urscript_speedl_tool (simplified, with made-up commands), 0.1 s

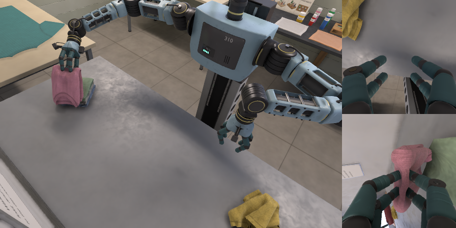R -416 608 781, -5 43 -90, 2 90 43, 1, tips 19 -1 126, 19 16 130, -19 15 130, -19 -3 130. L 276 621 441, 0 100 -1, -87 0 50, 44, tips 18 30 131, 19 -30 131, -19 -30 131, -19 31 131. Base. Camera 787, 6 74 67, 100 -9 0

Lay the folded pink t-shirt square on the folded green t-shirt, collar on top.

right: speedl(in_tool([0.000, 0.044, -0.027, 0.00, 0.00, 0.00]), a=5)
right: rq_move(255)
right: set_thumb([0.000, 0.000, 0.000])
right: set_index([0.000, 0.000, 0.000])
right: set_middle([0.000, 0.000, 0.000])
right: set_ring([0.000, 0.000, 0.000])
left: speedl(in_tool([0.000, 0.000, 0.000, 0.00, 0.00, 0.00]), a=5)
left: rq_move(155)
left: set_thumb([0.000, 0.000, 0.000])
left: set_index([0.000, 0.000, 0.000])
left: set_middle([0.000, 0.000, 0.000])
left: set_ring([0.000, 0.000, 0.000])
set_base([0.000, 0.000, 0.00])
